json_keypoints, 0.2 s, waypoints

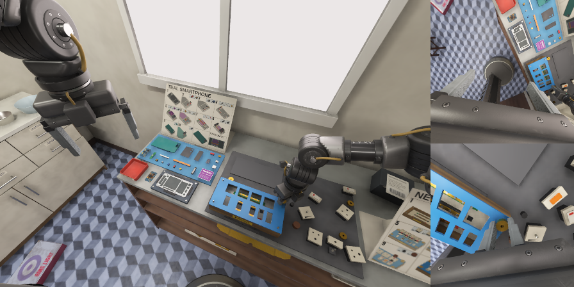R 458 -251 876, 0 0 -100, 45 -89 0, 24. L 381 259 1267, 0 0 -100, 48 -88 0, 110. Base. Camera 131 5 1536, 69 4 -72, 6 -100 0
{"right": {"points": [458.1, -251.0, 996.1, 447.9, -231.7, 876.1, 467.8, -270.7, 876.1]}, "left": {"points": [380.8, 259.1, 1386.6, 411.6, 201.8, 1266.5, 349.5, 316.0, 1266.6]}, "base": [0.0, 0.0, 0.000]}

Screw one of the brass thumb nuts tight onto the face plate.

{"right": {"points": [457.2, -251.2, 996.0, 458.8, -234.0, 876.0, 455.2, -268.5, 876.0]}, "left": {"points": [380.4, 259.1, 1386.8, 411.1, 201.9, 1266.8, 349.0, 316.1, 1266.8]}}
